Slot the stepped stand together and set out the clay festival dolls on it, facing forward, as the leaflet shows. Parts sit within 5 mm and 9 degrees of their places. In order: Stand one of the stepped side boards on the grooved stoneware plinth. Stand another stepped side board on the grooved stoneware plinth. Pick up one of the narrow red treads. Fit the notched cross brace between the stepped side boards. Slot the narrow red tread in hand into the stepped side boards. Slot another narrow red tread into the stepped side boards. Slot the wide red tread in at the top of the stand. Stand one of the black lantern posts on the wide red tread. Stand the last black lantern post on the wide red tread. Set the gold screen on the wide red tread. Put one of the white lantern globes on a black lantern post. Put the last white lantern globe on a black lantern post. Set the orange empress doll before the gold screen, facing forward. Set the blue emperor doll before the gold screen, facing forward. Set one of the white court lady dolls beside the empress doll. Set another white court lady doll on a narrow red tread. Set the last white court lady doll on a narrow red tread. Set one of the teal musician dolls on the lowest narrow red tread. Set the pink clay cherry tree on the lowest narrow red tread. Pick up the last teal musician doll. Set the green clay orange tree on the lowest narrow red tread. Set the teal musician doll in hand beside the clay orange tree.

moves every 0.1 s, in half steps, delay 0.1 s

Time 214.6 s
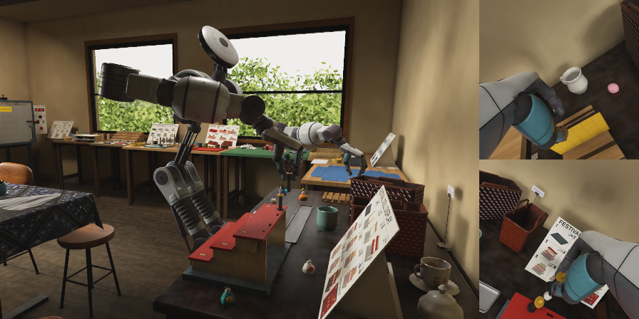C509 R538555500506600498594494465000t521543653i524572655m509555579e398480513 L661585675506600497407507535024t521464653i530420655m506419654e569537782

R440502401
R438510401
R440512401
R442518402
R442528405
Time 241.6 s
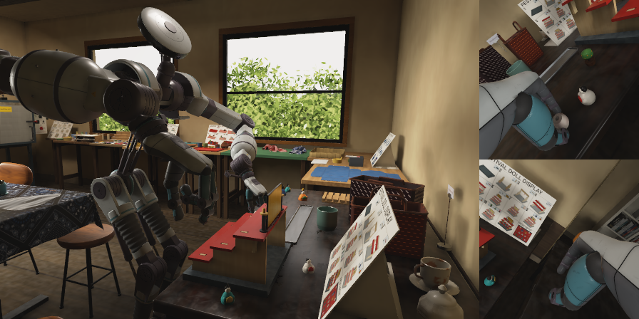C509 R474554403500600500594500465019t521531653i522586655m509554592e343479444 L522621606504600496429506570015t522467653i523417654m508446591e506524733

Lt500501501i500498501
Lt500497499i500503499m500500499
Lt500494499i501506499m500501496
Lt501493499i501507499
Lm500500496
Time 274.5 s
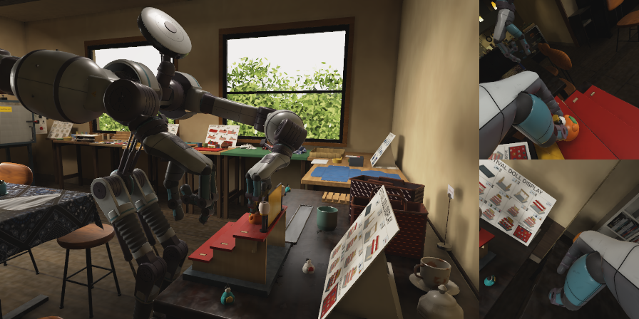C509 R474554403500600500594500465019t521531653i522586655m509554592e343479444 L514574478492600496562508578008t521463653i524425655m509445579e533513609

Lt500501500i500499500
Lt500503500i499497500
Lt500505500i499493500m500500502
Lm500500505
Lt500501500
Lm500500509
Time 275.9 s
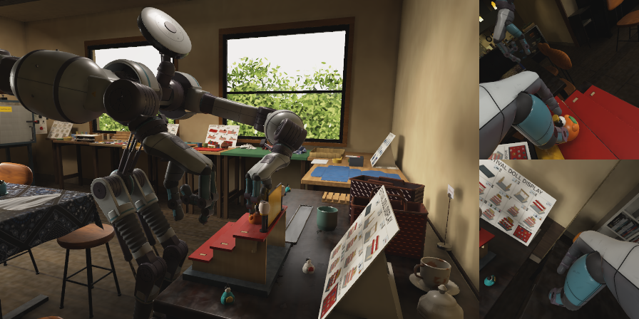C509 R474554403500600500594500465019t521531653i522586655m509554592e343479444 L514574478492600496562508578014t521466653i523418655m509446592e533513609

R506488534 L501464501t500501500i500499500
R512482565 L503438514t500504500i499496500e514460514
R518480590 L508424532500502500500t500505500i499496500e523452531
R523486606499498499500 L518424562e531456557
R524496613 L523444589500502500500i500498500e534474583
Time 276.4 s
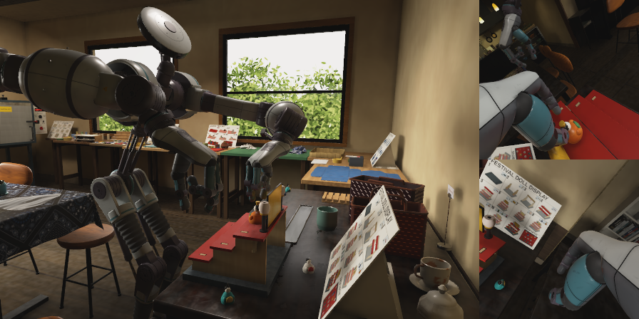C509 R477551417500600500594500465019t521531653i522586655m509554592e341477445 L515560482493600496562508578022t521471653i522413655m509446593e537504616

R524504613 L529460603500504500500e533482598
R524512613501498499500 L530476610e527492604
R524518610 L530488613501504501500e522498607
R524522610 L529492611e516500607
R522526610500498500500 L529498614e510502604
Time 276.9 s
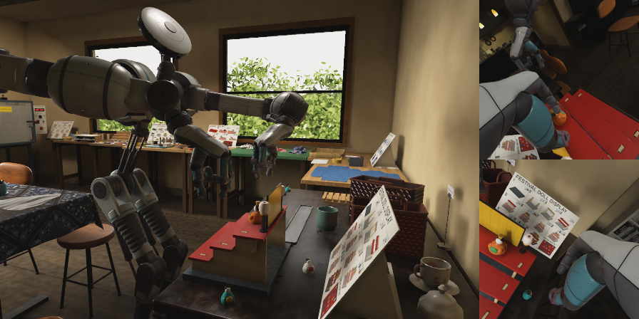C509 R484554450502600499594498466019t521531653i522586655m509554592e346480443 L522553513493600495565508576024t521472653i522412655m509446593e543501644

R523528609 L532500614501504501500e505502607
R523530609 L532504614e499504605
R523532609 L530508613e495506603
R523530606500498500500 L530508613503504500500e490504602
R522534607 L530510613e486504601
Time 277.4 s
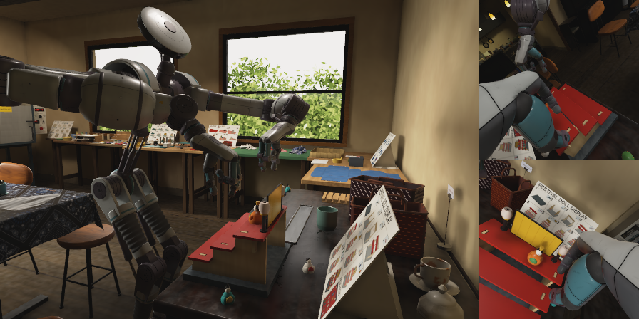C509 R489561478502600499594498467019t521531653i522586655m509554592e359489439 L529553542494600496566507574024t521472653i522412655m509446593e543502672

R523536609501498499500 L530510613501504501500e480502601
R524538607 L529512614e476502599
R526538603499498499500 L530514613501502501500e472502598
R526542603 L530518613501504501500e469502592
R529544603 L530516613e466500590
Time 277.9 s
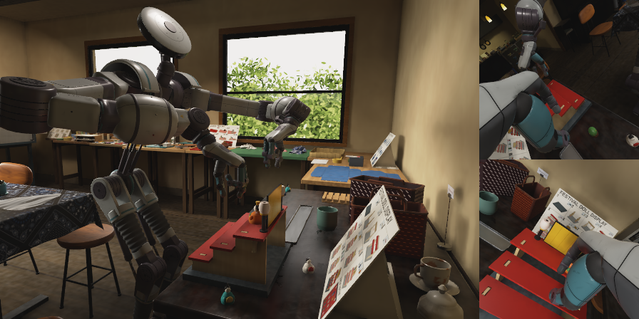C509 R495570503503600499595497468019t521531653i522586655m509554592e382507438 L536556569494600496568508573024t521472653i522412655m509446593e536503698

R529544603 L530516613503502500500e463498587
R524544604499498499500 L530520613503502500500e460498584
R520540606 L530520613501504499500e457496578
R514542606 L529520611500504500500e456496574
R514542606 L529520611e455492573
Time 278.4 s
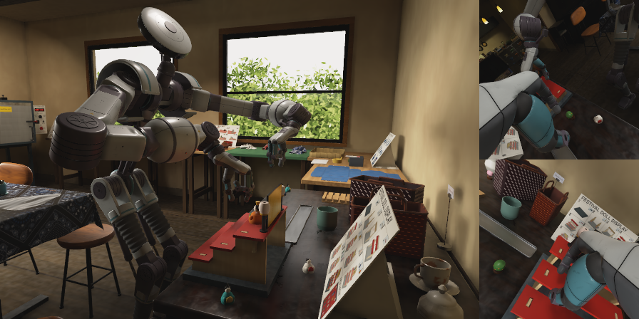C509 R501582532504600499595496469019t521531653i522586655m509554592e408528445 L543560601494600495570507571024t521473653i522412655m509446593e524502720

R516546604499498499500 L529524611501502501500
R520546603e587576562 L529522611503504500500
R520548600e582570568 L530522610
R521548601e578570572 L530524610501502499500
R520552600e569570578 L527528610
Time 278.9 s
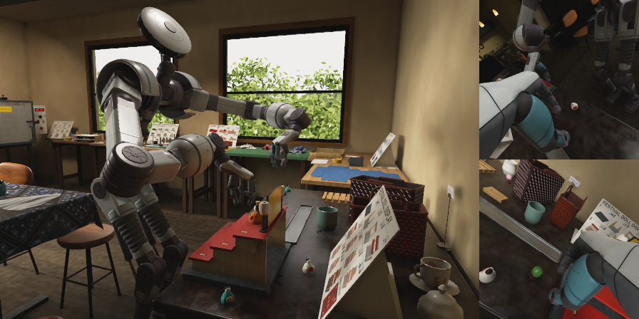C509 R505593556504600498595495470019t521531653i522586655m509554592e430548463 L550566627494600496572507570024t521473653i522412655m509446593e512500735

R520552600500498497500e562564580 L527528610501504499500
R521552596e555556578 L527528610
R517554589e546552576 L529530608501504501500
R512540568e532538559 L530530607
R509526545 L529534606501502499500
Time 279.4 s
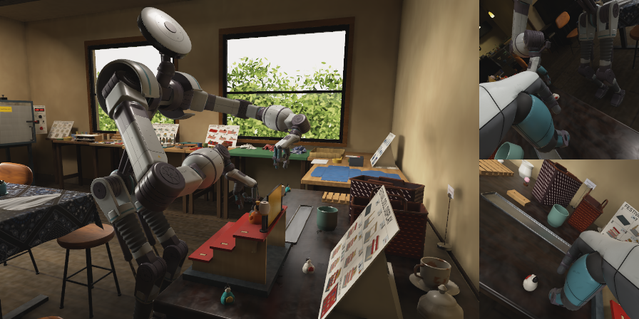C509 R510607581505600498595494471019t521531653i522586655m509554592e443562482 L556573656494600495574507567024t521473653i522412655m509446593e502499745

R505512521 L526534606501502499500
R500506506 L526538606501504499500
L527540604
L527544601503504500500e492498506
L527550601
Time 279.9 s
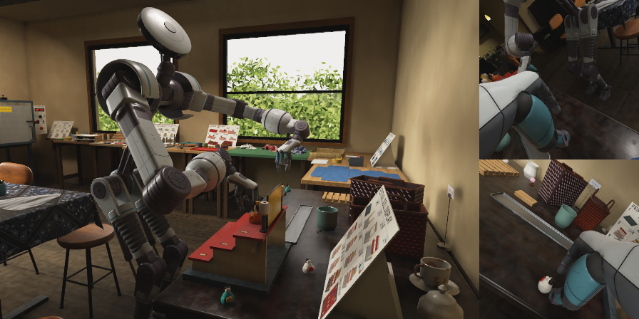C509 R511609585506600498595494471019t521531653i522586655m509554592e444564485 L563583683495600495575507566024t521473653i522412655m509446593e497499749

L526556597501502499500
L521568587501502499500
R500500500 L521572573503504497500
L515562551
L509544528
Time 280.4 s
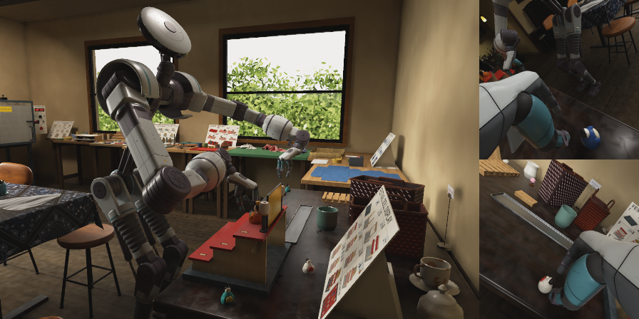C509 R511609585506600498595494471019t521531653i522586655m509554592e444564485 L568599706495600495577507564024t521473653i522412655m509446593e498503747

L503522511
L501508501
hold
hold
hold
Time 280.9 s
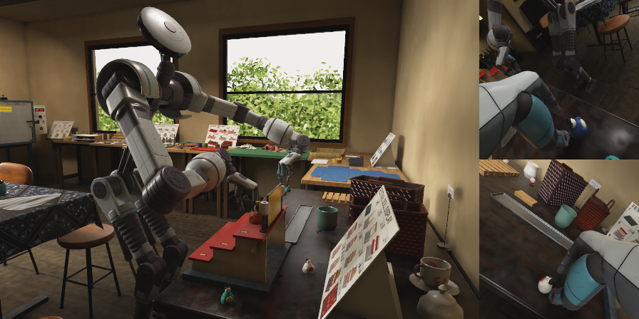C509 R511609585506600498595494471019t521531653i522586655m509554592e444564485 L569603709495600496577506564024t521473653i522412655m509446593e499504747

L500500500
L496506501
L487516502
L483530500t500496500i500503500e499500501
L483542500500498500500t500495500i500504500
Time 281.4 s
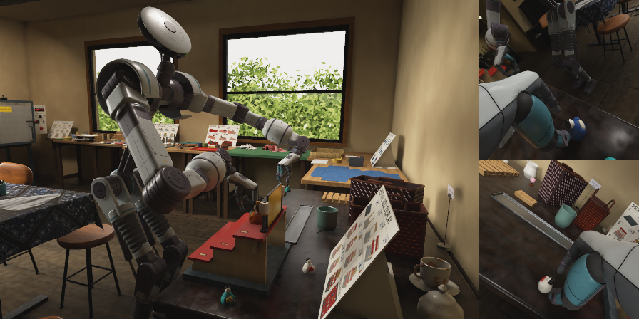C509 R511610585506600498595494471019t521531653i522586655m509554592e444564485 L567606709496600496577506564023t521472653i522412655m509446593e498505747

L489544500i500504500
L496538501t500497500m500500499
L500526500t501500500m499500500
L500512500t500499500i500502500
Lt501495499i501505499m500500498
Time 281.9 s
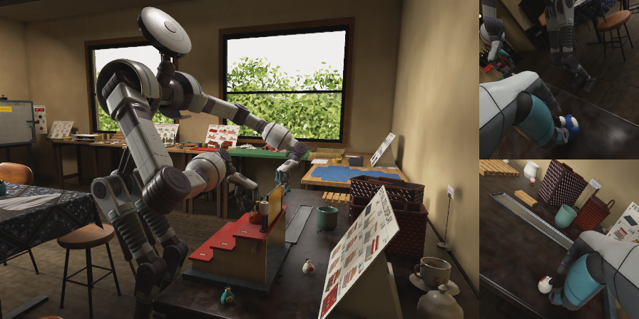C509 R511610585506600498595494471019t521531653i522586655m509554592e444564485 L566614709495600496576506564016t521467653i523417655m508446593e500507746

Lt500499500i500501500m501500500
Lt500496499i500504499m500500498
L500502500t500500501i500500501m500500501
Lt500501500i500499500
Lt500497500i500502500m500500499
Lt500493498i501507498m500500496
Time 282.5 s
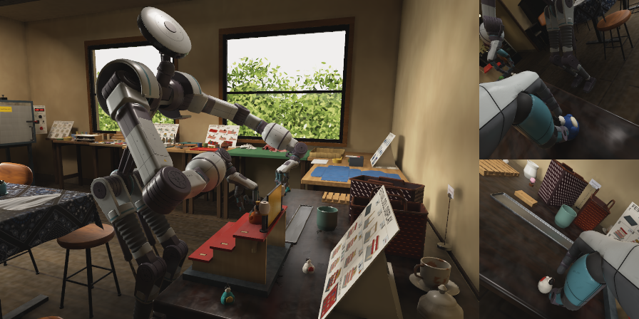C509 R511610585506600498595494471019t521531653i522586655m509554592e444564485 L566614709496600496576506564012t522465653i523419655m509446592e499507746

Lt499500500i500500501m500500501
Lt500502501i500497501
Lt500499500i500501500m500500502
Lt501493499i501507498m500500496
hold
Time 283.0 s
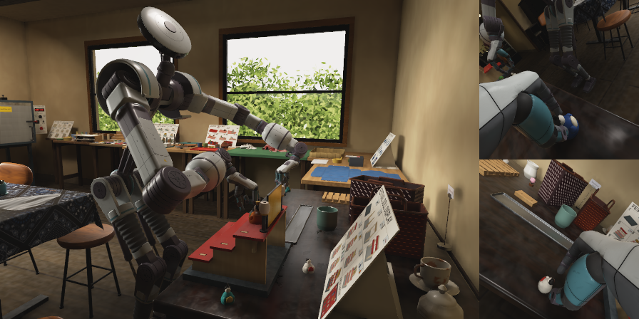C509 R511610585506600498595494471019t521531653i522586655m509554592e444564485 L566614709496600496576506564009t521462653i524421655m509446592e499507746

Lt500502501i500497501m500500502
Lt500499500i500501500m500500503
L500500500t500495499i500504499m500500499
Lt500493498i500506498m500500496
hold
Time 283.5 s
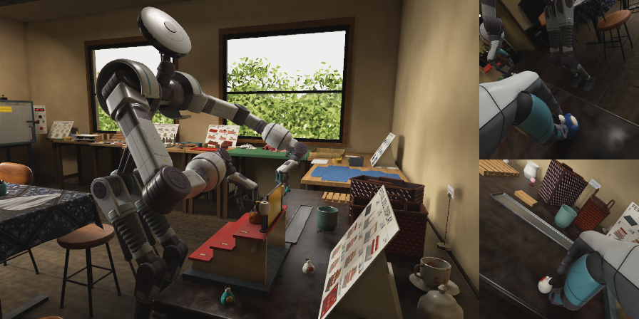C509 R511610585506600498595494471019t521531653i522586655m509554592e444564485 L566614709496600496576506564005t521460653i524423654m509446588e500508746

Li501505499m500500496
Lm500500496
Lm500500496
Lm500500496
R503504500
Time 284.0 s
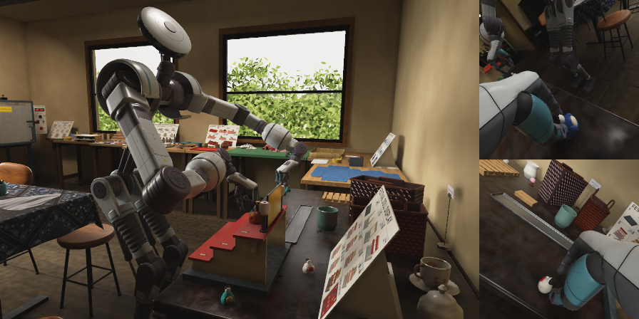C509 R511610585506600498595494471019t521531653i522586655m509554592e444564485 L566614709496600496576506564005t521459652i524423654m509446583e500508746

R507510501 Lm500500496
R511518503t500504500i500496500
R514526503500502500500t500503500i500498500
R511530503t501506499i501495499m500500498 Lm500498499
R504526501t500502500i500498500m500500501
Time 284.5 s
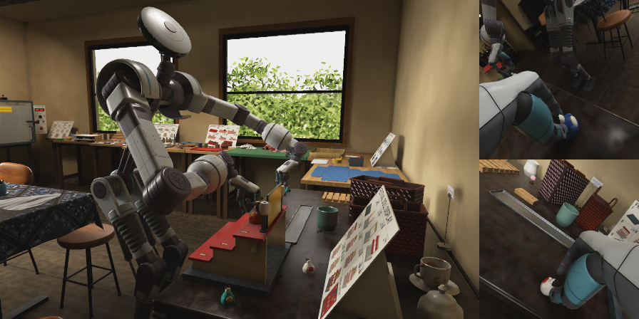C509 R514615586505600498595494470014t521534653i523583655m509554592e444565487 L566614709496600496576506564005t521459652i524423654m509445579e500508746

R500518500t500502500i500497500m499500500e499502499
Rt500504499i500495499m500500498
Rt500499500i500501500m500500501
Rt500499500i500501500
Rt500501501i500499501
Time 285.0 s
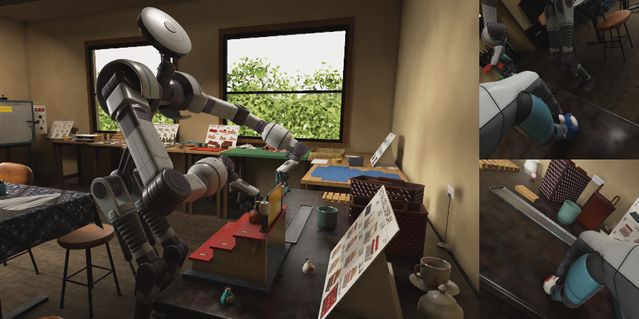C509 R514617586506600498595494470011t521536653i523581654m509554593e444566487 L566614709496600496576506564006t521459652i524423654m509444579e499508746

R500502500t500504500
Rt500504500i500496500
Rt500504499i500497499m500500499
Rt500501500i500498500m499500500
Rt500503500i501496500
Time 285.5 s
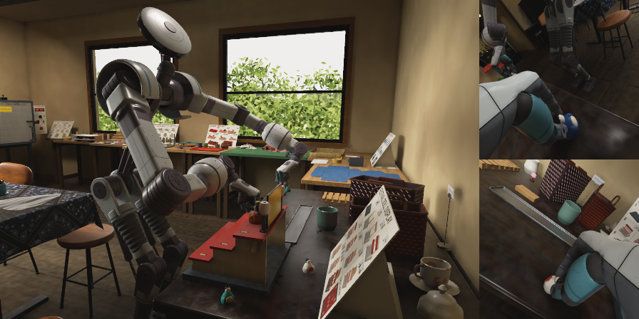C509 R514617586506600498595494470004t522541653i524576654m509554593e443566487 L566614709496600496576506564006t521459652i524423654m509444579e499508746

hold
Rt500504500i501495500
Rt500501500i500499500m501500500
Rt500504499i500496499m501500498
Rt500506498i500494498m501499496
Ri501494498
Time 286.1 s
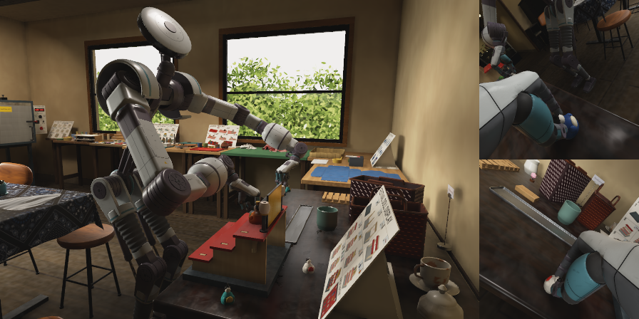C509 R514617586506600498595494470001t522542653i524573655m509554592e443566487 L566614709496600496576506564006t521459652i524423654m509444579e499508746

Rt501507498i501492498m500500496
Ri501493498m500500496
Rm500500496
Rm500500496 L499498499t501496499
R500488500 L496490496
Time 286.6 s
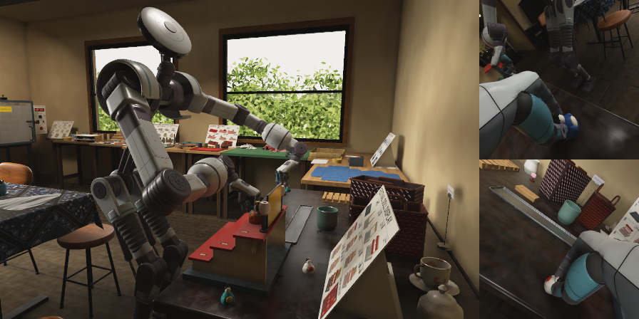C509 R514617586506600498595494470000t521543653i524572655m509554586e443566487 L566614709496600496576506564006t521459652i524423654m509444579e499508746

R500478500m500500496 L490478487
R500480500 L471464467500496500500
R501486496m500500497 L454458444500494500500
R508468480m500501498e507480482 L445454425499494501500
R515442459e508464466 L446454415499492501500
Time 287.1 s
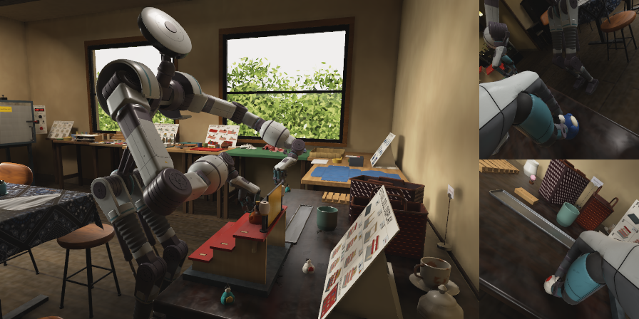C509 R514613585506600498595494470000t521543653i524572655m509554581e444564485 L559607701496600497575505566006t522460653i524423654m509444579e494502751

R515426439m500502498e496452449 L450456407499492501500
R503424425e481448437 L453458405497492500500
R492426414e466444428 L456458402497492500500
R483432408500500503500e454442424 L456462402499492501500
R477438406e442440425 L459462399497494503500
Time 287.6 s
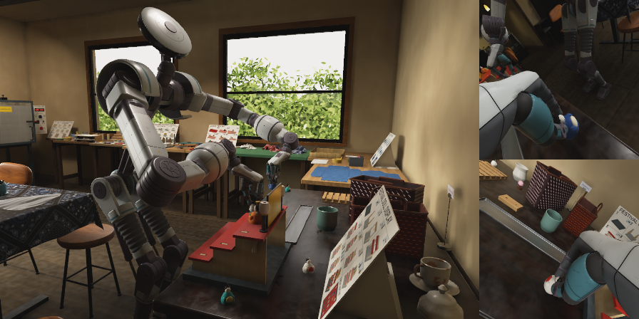C509 R514593565505600498595494470001t521543653i524572655m509556578e438550468 L546595674496600497569505572006t522460653i524423654m509444579e491499754

R473444404e431436425 L463462397496494501500
R469450403e421434426 L464466396497492500500
R467452402500500503500e415430429 L466466397497492500500
R464456399e406428434 L467466396499492501500e531506477
R464458399e397424439 L469466394499492501500e536506471
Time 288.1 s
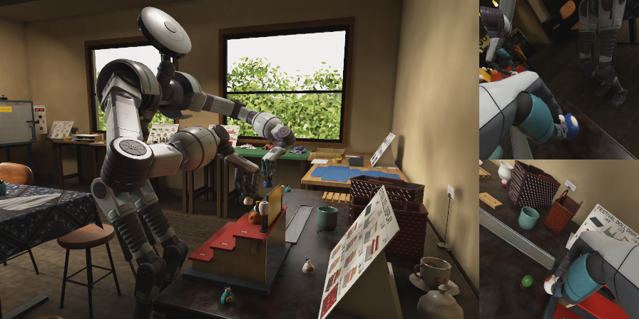C509 R508580542504600498595495470001t521543653i524572655m509556578e418533450 L538587650496600496565506576006t522460653i524423654m509444579e496500750

R467464396e392422448 L469468394497492500500e538510467
R471468394501500501500e389420457 L469472394497492500500e540514464
R469470394e386418465 L471472394497492500500e545516457
R466470394e384416474 L474472394500494500500e547516451
R457472397501500501500e380414484 L474472394499494499500e550516445
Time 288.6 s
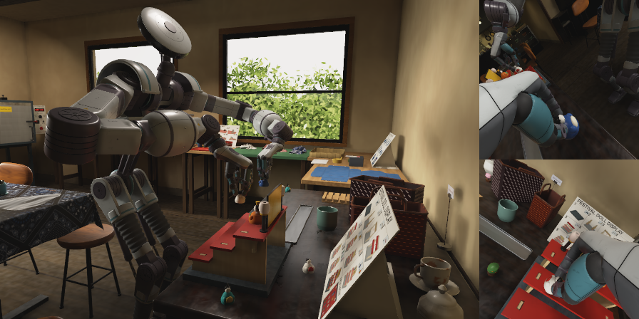C509 R498571512504600499595496470001t521543653i524572655m509556578e389512438 L530579619496600496559505580006t522460653i524423654m509444579e508503739

R449472400e378412493 L474474392497492500500e550514440
R442470405 L476474393497492500500e551514436
R436470408501500501500 L478474393499492499500e553512428
R436474408 L477478391500492500500e553512426
R439476405 L478476390497492500500e551510419
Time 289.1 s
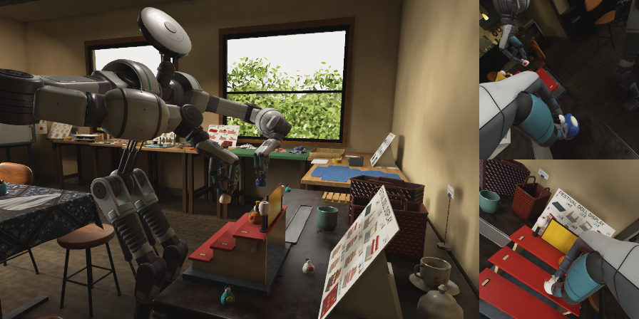C509 R485564489502600499595498470001t521543653i524572655m509556578e357489439 L525573594497600496554505584006t522460653i524423654m509444579e522507721

R439484405 L480480391497494500500e548508416
R440486403500502503500 L481480390499494499500e547506412
R439490402 L484482390499492499500e544504406
R438496403501500501500 L484486390499492499500e539506405
R435500406 L485486388499492499500e535504400
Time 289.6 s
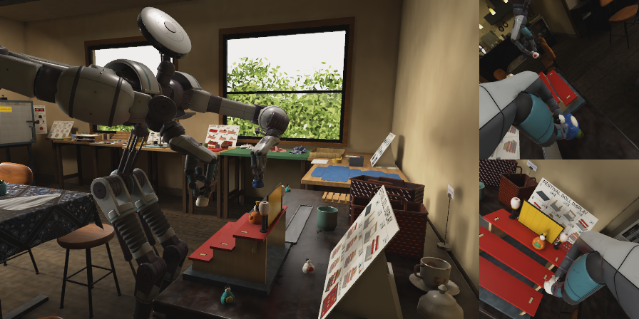C509 R469560464501600499595499470001t521543653i524572655m509556578e334470449 L520568565497600495549506587006t522460653i524423654m509444579e535508697

R432506409 L488486388499492499500e532502398
R429516415 L490490390497492500500e527500395
R431524425 L491494388497492500500e521502395
R444522446501502501500 L495494387499492499500e515500392
R461520465 L498500387499492499500e510504392
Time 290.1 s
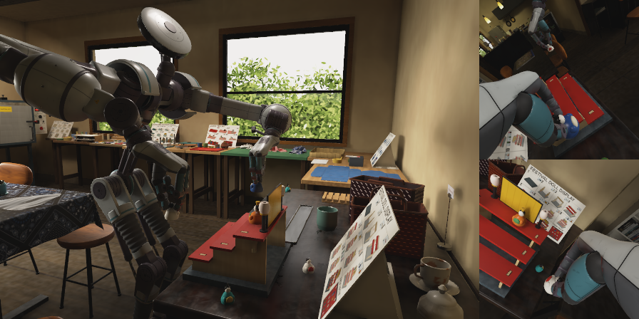C509 R452564442501600500595499470001t521543653i524572655m509556578e324458457 L518565536497600495543506590006t522460653i524423654m509444579e542508669

R481512485 L502506388499492499500e505506394
R494504494499500501500t503507498 L507510390499492499500e500508397
L511516394499494499500e494510400
L515520401497494497500e490510410
L514522425499494499500e490512432
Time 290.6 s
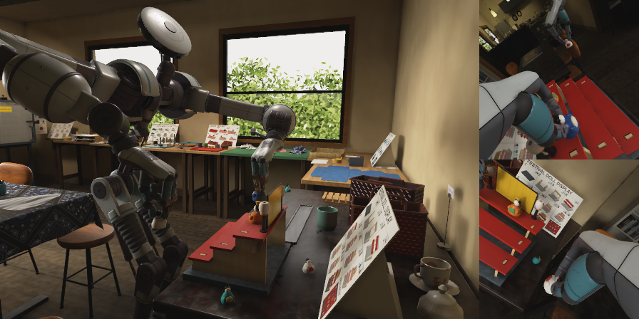C509 R449566439500600500595500469001t522543653i524572655m509556578e324457458 L520568505497600495537506593006t522460653i524423654m509444579e542510642

L511516452e492508456
L508510480
hold
L503502503
L501500501499498499500
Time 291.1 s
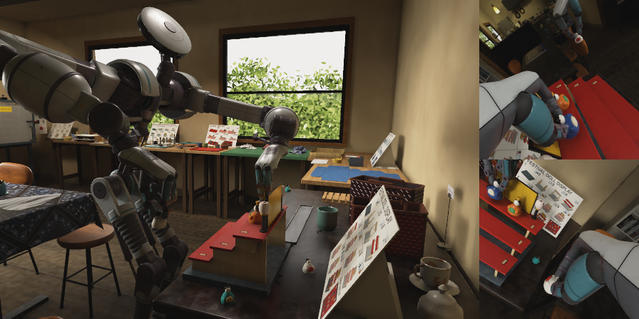C509 R449565439500600500595500469001t522543653i524572655m509556578e324457458 L521571499497600495535506593006t522460653i524423654m509444579e541511636

hold
hold
L501508501500496500500
L503514503499492501500
Rt501507498 L501516501
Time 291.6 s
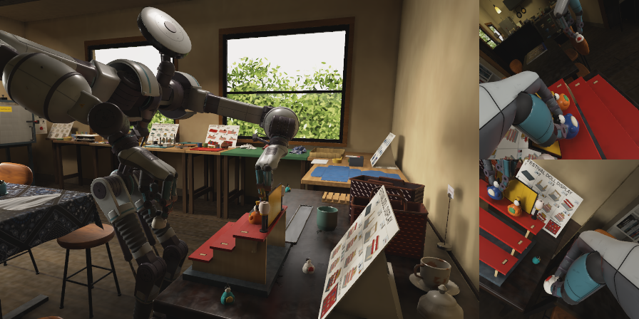C509 R449566439500600500595500469001t522543653i524572655m509556578e324457458 L522572499498600494533506594006t522460653i524423654m509444579e541512637

L501512501500496500500t501497499i500504499
Lt500499500i500501500
L500502500t500501500i500499500
hold
Lt500501500i500499500
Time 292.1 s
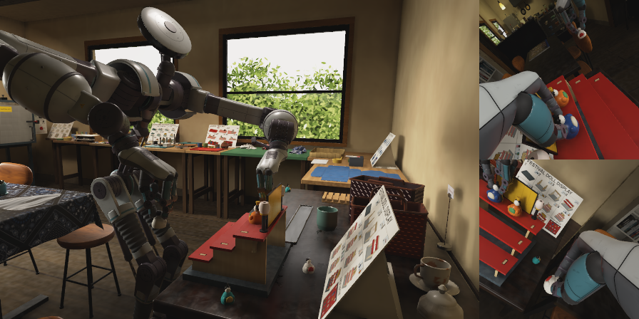C509 R449565439500600500595500469001t522543653i524572655m509556578e324457458 L522574499498600494530506595008t522461653i524422654m509444579e540513638

Lt500501500i500499500
Lt500502500i500498500
hold
Lt500502500m500501503
Lt500502500i499498500m500502508
Lt500502500m500502509
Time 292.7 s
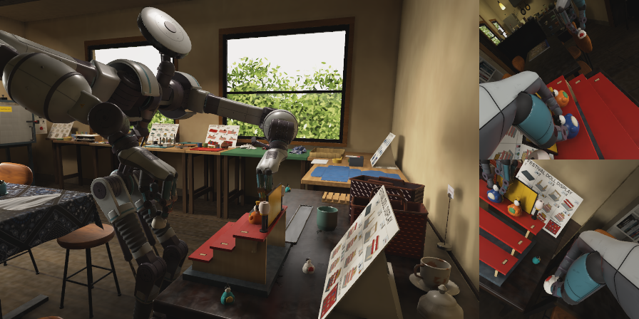C509 R449565439500600500595500469001t522543653i524572655m509556578e324457458 L522574499498600494530506595011t521464653i524420654m509445580e540513638

Lt500502500m500502506
Li500499500m500501504
Lm500500503
Lm500500503
R501498501500498500500 L500498500t500503500i499497500m500499503
R504492504500492500500 L500484500
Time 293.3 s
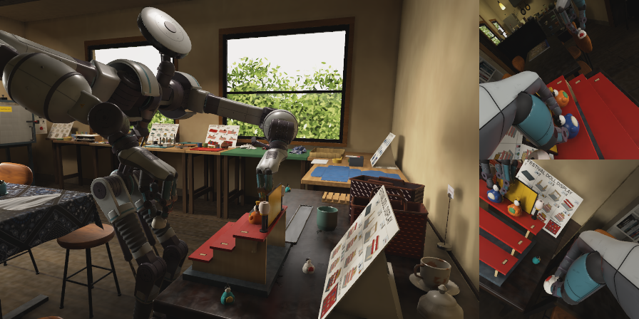C509 R449565439500600500595500470001t522543653i524572655m509556578e324457458 L522574499498600494530506595013t521466653i523417654m509447591e540513638

R510486510500484500500 L501464501
R522474518501470499500 L507440504500496500500t500502500e509464508
R534466528500456497500 L516426510500492500500e513452515
R546468536500446497500 L534420525500484500500e515448534
R554476544501440499500 L549426542500478500500e514454552
